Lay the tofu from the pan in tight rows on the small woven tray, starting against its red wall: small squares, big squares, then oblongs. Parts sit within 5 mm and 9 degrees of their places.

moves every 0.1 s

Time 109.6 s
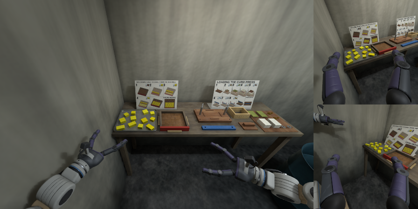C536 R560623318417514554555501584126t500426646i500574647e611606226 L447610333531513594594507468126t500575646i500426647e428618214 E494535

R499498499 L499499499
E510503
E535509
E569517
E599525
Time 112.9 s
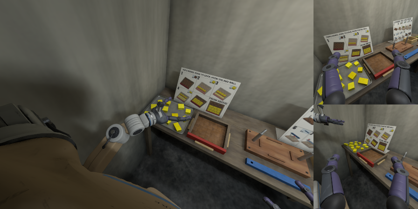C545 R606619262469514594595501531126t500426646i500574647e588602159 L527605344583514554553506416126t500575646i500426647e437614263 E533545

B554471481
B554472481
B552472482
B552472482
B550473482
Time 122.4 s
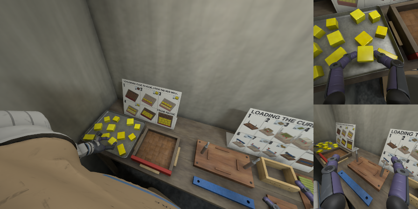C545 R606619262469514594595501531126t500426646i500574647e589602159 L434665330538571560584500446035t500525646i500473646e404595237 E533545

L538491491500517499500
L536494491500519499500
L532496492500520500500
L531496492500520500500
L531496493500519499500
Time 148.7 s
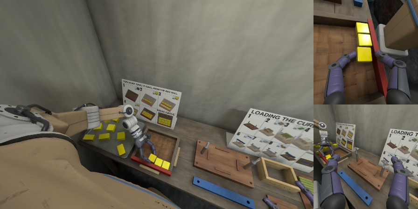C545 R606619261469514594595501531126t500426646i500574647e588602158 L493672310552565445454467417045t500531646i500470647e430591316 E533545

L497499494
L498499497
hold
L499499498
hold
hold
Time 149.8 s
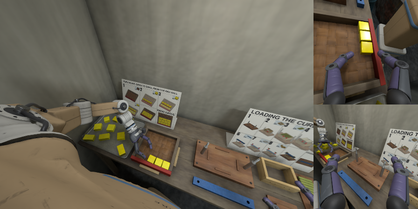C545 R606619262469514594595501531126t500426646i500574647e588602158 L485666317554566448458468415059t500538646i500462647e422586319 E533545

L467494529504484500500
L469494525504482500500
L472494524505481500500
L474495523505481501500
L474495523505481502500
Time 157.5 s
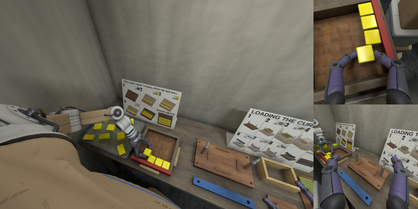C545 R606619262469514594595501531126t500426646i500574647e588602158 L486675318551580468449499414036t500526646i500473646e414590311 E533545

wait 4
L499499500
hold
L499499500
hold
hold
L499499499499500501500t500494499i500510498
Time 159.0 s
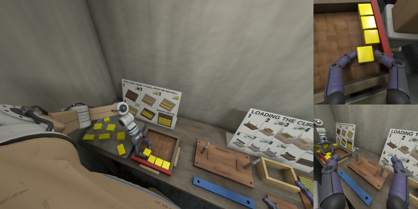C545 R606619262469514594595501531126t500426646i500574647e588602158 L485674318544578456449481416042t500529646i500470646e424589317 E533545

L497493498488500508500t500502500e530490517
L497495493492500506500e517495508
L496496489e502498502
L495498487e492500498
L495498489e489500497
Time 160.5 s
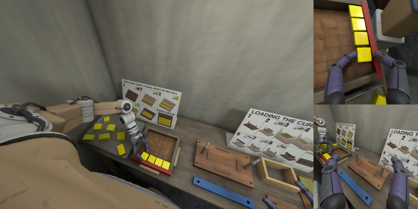C545 R606619262469514594595501531126t500426646i500574647e588602158 L482670313538575446451467419044t500530646i500470647e426585320 E533545

L489487505
L482489502t500501500i500499500e485488504
L478494497
L480500493
L484506490
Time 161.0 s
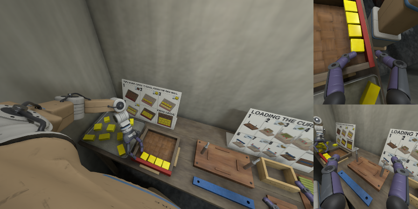C545 R606619262469514594595501531126t500426646i500574647e588602158 L473668312538575446451467419046t500531646i500469647e418581320 E533545

L491509491
L497509493
L501506494
L503502494
L503499494500500500500
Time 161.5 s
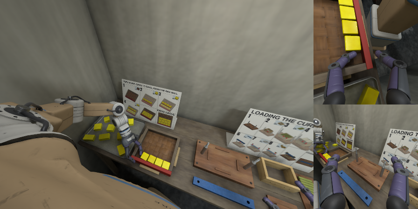C545 R606619262469514594595501531126t500426646i500574647e588602158 L473672309538575446451467419046t500531646i500469647e417583319 E533545

L503498494
L502499494
L502499495
hold
hold
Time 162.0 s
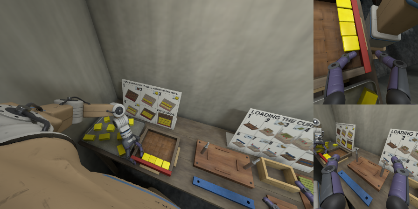C545 R606619262469514594595501531126t500426646i500574647e588602158 L474671307538575446451466419046t500531646i500469647e417584318 E533545

L498498500
L497497502
L497497502
hold
hold
hold
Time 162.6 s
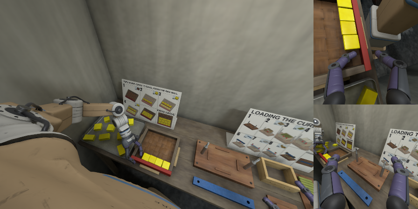C545 R606619262469514594595501531126t500426646i500574647e588602158 L473671308538575446451466419046t500531646i500469647e416583318 E533545

L499488505t500507500i500493500
L497478512500499500500
L488480524501495500500
L479488535501490500500
L477493534502485500500
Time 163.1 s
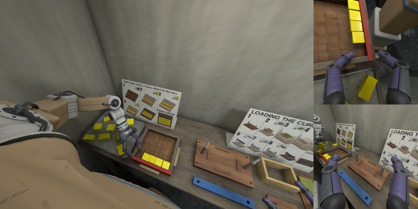C545 R606619262469514594595501531126t500426646i500574647e588602158 L468664318541576450457467416059t500538646i500463647e413578320 E533545

L480495529503482500500
L484496522503481500500
L486496519503480500500
L488496517503480500500
L488497517503480500500
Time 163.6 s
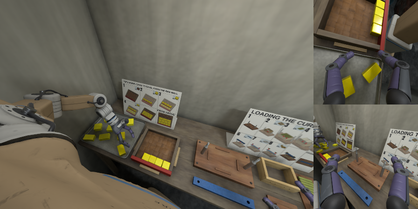C545 R606619262469514594595501531126t500426646i500574647e589602158 L460663331555578470489471405059t500538646i500462647e401573315 E533545

L488497517503480501500
L488496517504480501500
L488496517504480501500
L488497516503481501500e486487492
L487497517503480501500
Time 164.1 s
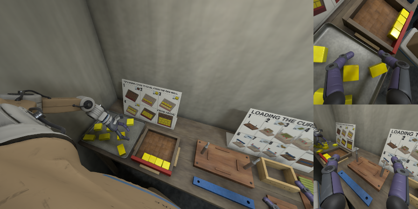C545 R606619262469514594595501531126t500426646i500574647e589602158 L454662342559580495523476406059t500538646i500462647e392568309 E533545

L487497517503480502500
L487497516502481502500
L487497515502481502500
L487498514503481502500
L486498515503480502500
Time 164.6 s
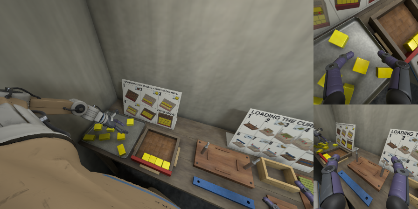C545 R606619262469514594595501531126t500426646i500574647e589602158 L448661350555582516553481417059t500538646i500462647e387563306 E533545

L485498515502480502500
L485499514501480503500
L486499513501481503500e497502495
L487499513502481503500e495513486
L485500512501481503500e495524477
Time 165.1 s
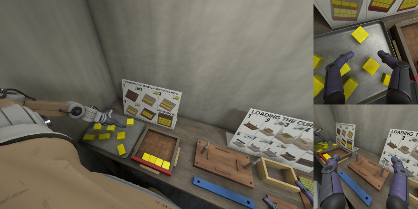C545 R606619262469514594595501531126t500426646i500574647e589602158 L439661360540584537581486443059t500538646i500462647e385563302 E533545

L483500512501481503500e498528475
L482500512501480503500e502530476
L483499512501480504500e506531479
L483500511500480504500e510532481
L483500512500481503500e513531485
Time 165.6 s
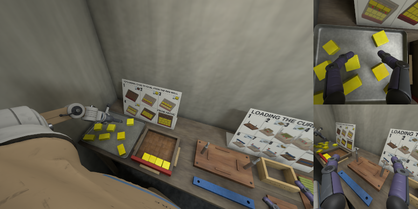C545 R606619262469514594595501531126t500426646i500574647e589602159 L429662367520585548596491475059t500538646i500462647e387579291 E533545

L483501511500481503500e516528489
L482501511499480503500e518527492
L482500510499480503500e520525495
L482501510499481503500e521523497
L479501512499480503500e524521500
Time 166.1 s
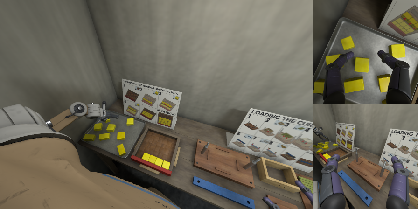C545 R606619262469514594595501531126t500426646i500574647e589602159 L420663372501587550600495507059t500538646i500462647e396592287 E533545

L476502514499481503500e524518505
L472504517499483503500e522514509
L469508519499486503500e520509513
L477513515500491502500e517505512
L487517509e513504508
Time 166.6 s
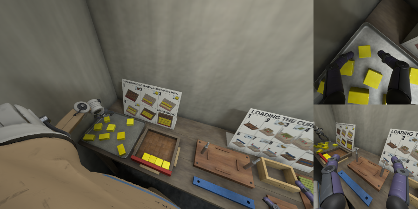C545 R606619262469514594595501531126t500426646i500574647e589602158 L405668381483588544593499536059t500538646i500462647e407598291 E533545

L495511504501499501500e507503504
hold
hold
hold
hold
hold
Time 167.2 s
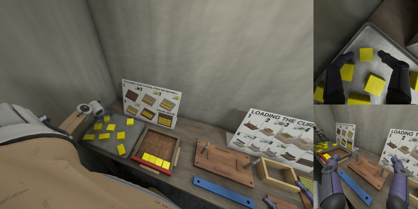C545 R606619262469514594595501531126t500426646i500574647e589602158 L404671382482588545593500537059t500538646i500462647e408599292 E533545

L501507500500499500500t500495500i500505500e507503501
L502514500500498500500e513506503
L502513500t500495500i500505500
L501508499t500495500i500505500
L500504499t500495500i500505500
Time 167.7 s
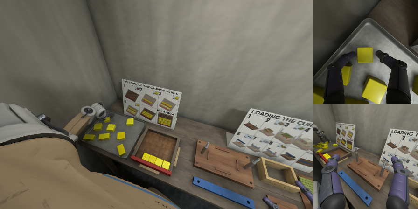C545 R606619262469514594595501531126t500426646i500574647e589602158 L404676382481588544592500539048t500532646i500468647e412601293 E533545

Lt500495500i500505500
Lt500495500i500505500
Lt500495500i500505500
Lt500495500i500505500
Lt500497499i500505499
L499497499t500495498i500510497
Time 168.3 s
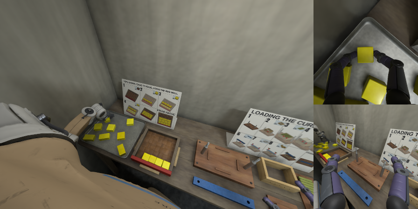C545 R606619262469514594595501531126t500426646i500574647e589602158 L405677382481588544592500539037t500526646i500473647e412601294 E533545

L499488499t500492497i500514495
L502476498i500513496
L511468491500504500500t500490498i500513497e500507484
L519468484500508500500e504511478
L522477480500513500500e503509478
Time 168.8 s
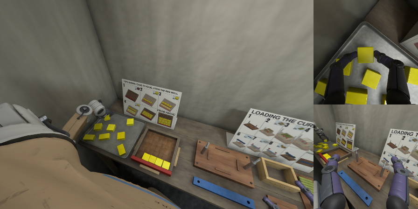C545 R606619262469514594595501531126t500426646i500574647e589602158 L409666379484588545594500534035t500525646i500474646e412603287 E533545

L523488480500517500500e500506481
L521495481500519500500e498504485
L519497483500519500500e497502488
L517497485500519500500
L517497486499520499500
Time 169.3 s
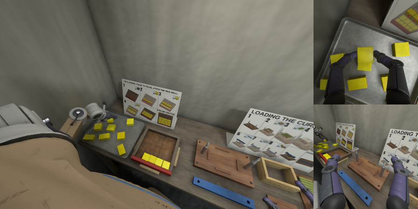C545 R606619262469514594595501531126t500426646i500574647e589602159 L420662370498587549600501503035t500525646i500473647e411605279 E533545

L516497486499520499500
L516496487500519499500
L516497486500519500500
L516497486499519500500
L515497487499519499500
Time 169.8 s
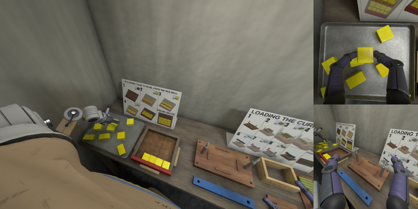C545 R606619262469514594595501531126t500426646i500574647e589602159 L428662364513588546596501471035t500525646i500473647e408604277 E533545

L515496487500519499500
L516496487500519499500e486491503
L516496486500520500500e486490506
L516497486499520500500
L516498486499519499500
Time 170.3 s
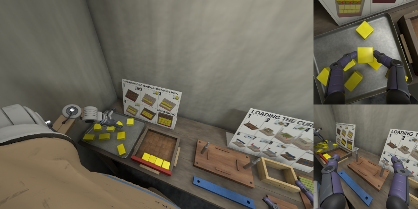C545 R606619262469514594595501531126t500426646i500574647e589602159 L437660357528588539580501440035t500525646i500473647e403600279 E533545

L516498487500519499500
L516498487500519499500e492491508
L516498487500519500500e488487512
L515499486500519500500e489487513
L516500486500519500500e493490513
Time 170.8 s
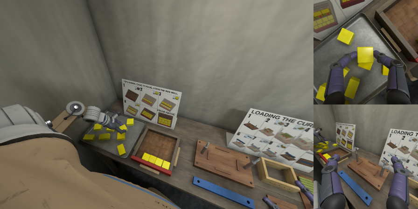C545 R606619262469514594595501531126t500426646i500574647e589602159 L446660350540588525552500415035t500525646i500473647e398596283 E533545

L516500487499519499500e496490515
L516500487499519499500e496489517
L516499487500519500500e496488518
L517500487500519500500e498489518
L516500487500519499500e502493518
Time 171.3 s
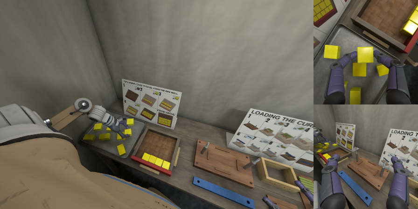C545 R606619262469514594595501531126t500426646i500574647e589602159 L456661343546588510521500402035t500525646i500473647e397590291 E533545

L516500487500519499500e504494519
L517500487500519500500e506493520
L517500487500519500500e508492521
L519500485500519500500e510494520
L523500482500519500500e514499518
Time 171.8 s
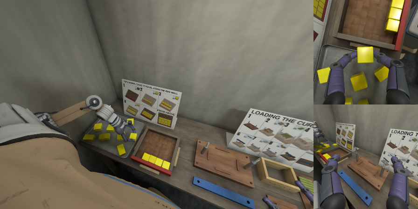C545 R606619262469514594595501531126t500426646i500574647e589602158 L465662336547588493486500401035t500525646i500473647e400587301 E533545

L528502478499518500500e517502517
L532506475499513500500e519508509
L532512474500508500500
L521519481500504499500
L509524491
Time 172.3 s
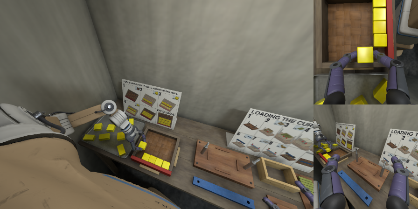C545 R606619262469514594595501531126t500426646i500574647e588602158 L479668325545588483466499406035t500525646i500473647e408592304 E533545

L499519498
L495512500
L495505501
L497501500
hold
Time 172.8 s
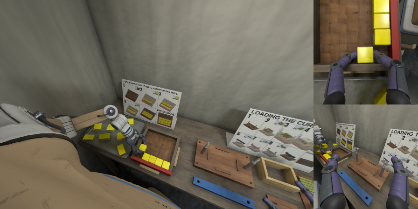C545 R606619262469514594595501531126t500426646i500574647e588602158 L478674324545588483466499406035t500525646i500473647e410594303 E533545

hold
L498499497
L497500495
L497500494
L497499493
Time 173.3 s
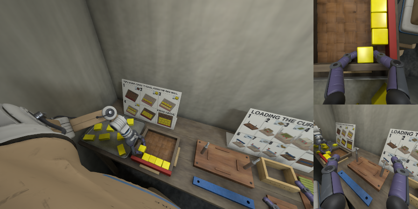C545 R606619262469514594595501531126t500426646i500574647e588602158 L478675323545588483466500406035t500525646i500473647e409594302 E533545

L497499493
L498500493
hold
hold
hold
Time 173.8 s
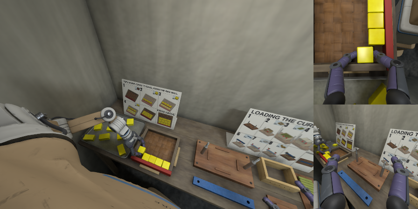C545 R606619262469514594595501531126t500426646i500574647e588602158 L477675321545588483466500406035t500525646i500473647e407594301 E533545

L499499499499501501500t500496499i500507499
L499498499497501503500t500501500i500501500
L500497500492502507500t500502500i500498500
L501495501488503511500t500504500i500496500e530493532
L501493502486504513500t500504500i500496500e536487538
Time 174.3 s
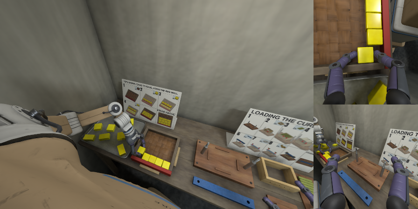C545 R606619262469514594595501531126t500426646i500574647e589602159 L477674321534589471463484408042t500529646i500470647e414593308 E533545

L499492502486504513500e540485536
L498492498489503511500t500502500i500499500e533488526
L497494494492502508500e521492515
L495496489496501505500i500501500e506496506
L494497488e495498500
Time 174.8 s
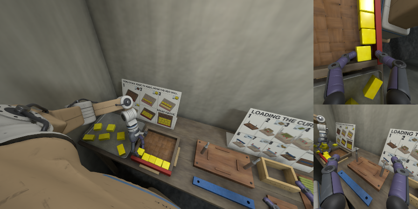C545 R606619261469514594595501531126t500426646i500574647e588602158 L475671318520588456464465414046t500531646i500469647e426588318 E533545

L494498488e492498498
L496499490e494499499
L498499494e496498500
L499499496e498498502
hold
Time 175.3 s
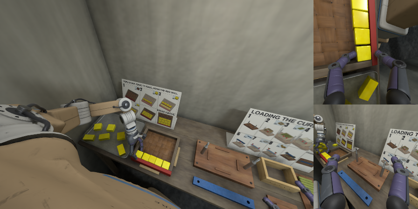C545 R606619262469514594595501531126t500426646i500574647e588602158 L474671315520588456464465414046t500531646i500469647e422587318 E533545

L499499499
hold
hold
L500488502t500505499i500495499
L499477506500499499500t500512500i500486499e493485509
L489473513501496497500t500511500e479475509
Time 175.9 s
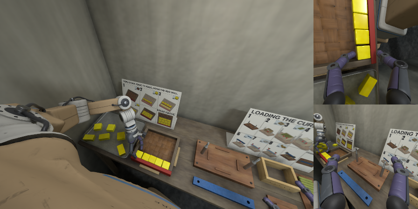C545 R606619262469514594595501531126t500426646i500574647e588602158 L474668315520588456464465413051t500534646i500466647e420584320 E533545

L477478519502492494500i500493500e466472504
L472485520503489491500e459475494
L471491518503486489500
L473495518504485489500
L473497519505485489500
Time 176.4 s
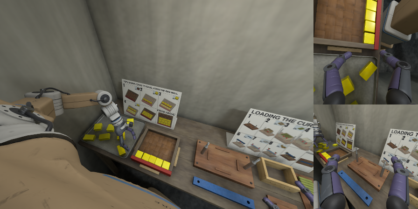C545 R606619262469514594595501531126t500426646i500574647e589602158 L462660326541585468479475406070t500543646i500457646e401572316 E533545

L474498518506486489500
L474499518507485489500
L474501519508485489500
L474502518508486490500
L473503519508486490500
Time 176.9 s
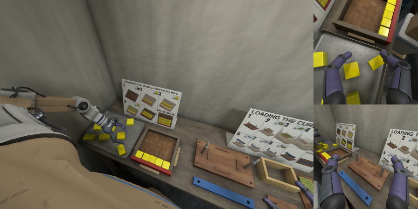C545 R606619262469514594595501531126t500426646i500574647e589602158 L449661337562578490500488401070t500543646i500457646e389564308 E533545

L474506519509486490500
L476512519509487491500
L478519517508489493500
L488522510505493496500
L498522503
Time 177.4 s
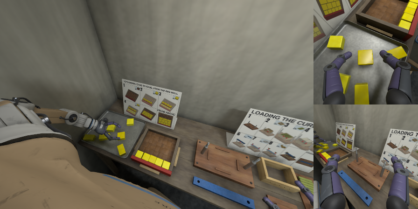C545 R606619262469514594595501531126t500426646i500574647e589602159 L438666346571569512517499401070t500543646i500457646e388571302 E533545

L502514500
hold
hold
hold
hold
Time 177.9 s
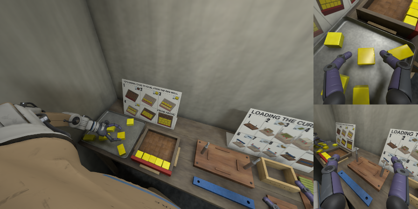C545 R606619262469514594595501531126t500426646i500574647e589602159 L438671347572569514519500402070t500543646i500457646e390575302 E533545

hold
L501499498
hold
hold
L500498499
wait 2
L501507499t500495500i500505500
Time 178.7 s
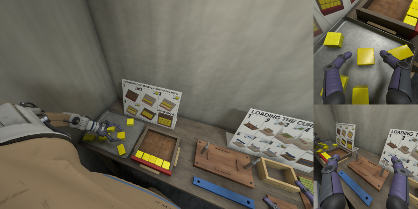C545 R606619262469514594595501531126t500426646i500574647e589602159 L439672347571569514519500402070t500543646i500457646e390575302 E533545

L501514499
L501514499t500495500i500505500
L500508499500500501500t500495500i500505500
L500504499t500495500i500505500
L499501499t500495500i500505500
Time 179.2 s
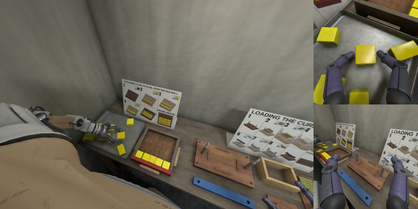C545 R606619262469514594595501531126t500426646i500574647e589602158 L439677347571569514519500402053t500535646i500465647e394580302 E533545

Lt500495500i500505500
Lt500495500i500505500
Lt500495500i500505500
Lt500497499i500504499
L500497499t500494498i500509498
L500488499t500491498i500514497
L502477499t500491498
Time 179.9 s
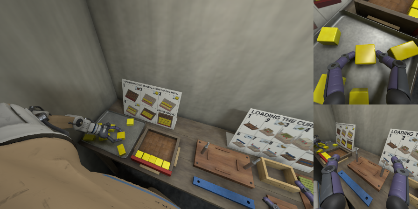C545 R606619262469514594595501531126t500426646i500574647e589602158 L439676346571569514519500402046t500531646i500468646e393579302 E533545

L510469495500501500500t500490498i500514497
L522466491500503500500
L536474486500506499500e494481507
L545485484500509499500
L550490483500512499500
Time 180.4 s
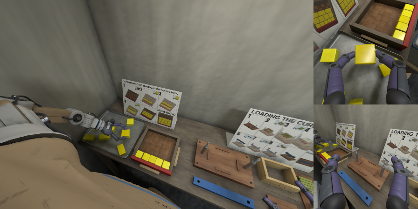C545 R606619262469514594595501531126t500426646i500574647e589602159 L450664343572569510513500401045t500530646i500468646e388568304 E533545

L550492482500513500500
L549493482500513500500
L550494481500513500500
L551496481500513500500
L550499482500513500500
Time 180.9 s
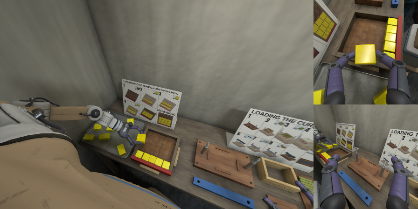C545 R606619262469514594595501531126t500426646i500574647e589602158 L479661333572569492489500401045t500530646i500468646e397577308 E533545

L550500482500513500500
L549501483500512500500
L549503482500511500500
L548504482500510500500
L546509483500507500500
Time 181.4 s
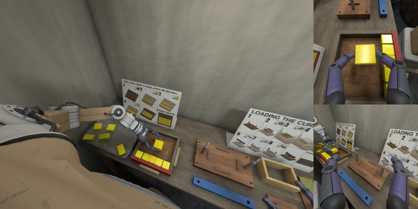C545 R606619262469514594595501531126t500426646i500574647e588602158 L505663323569569477468500405045t500530646i500468646e416588314 E533545

L538515485
L525522489
L512524493
L505518495
L504510494
